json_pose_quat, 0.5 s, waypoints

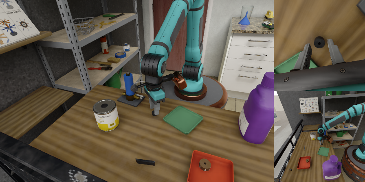R 694 -147 35, 0 0 -100, -77 -64 0, 37. Camera 1254 -1 542, -76 -31 -57, -31 95 -9
{"arm": {"position": [0.694, -0.147, 0.035], "rotation": [0.001, 0.904, -0.427, 0.001], "gripper": 0.037}}

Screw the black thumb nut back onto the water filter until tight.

{"arm": {"position": [0.695, -0.147, 0.014]}}
